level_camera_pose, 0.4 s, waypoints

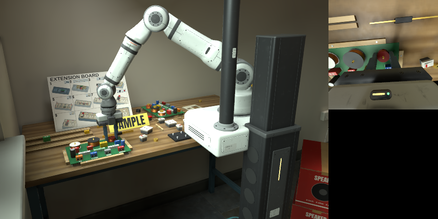R -257 513 1167, 1 100 0, 90 -1 43, 34. Base. Camera 544, -1 31 95, 100 2 0
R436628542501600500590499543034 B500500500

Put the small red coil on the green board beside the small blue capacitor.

R436629542501600500590499543046
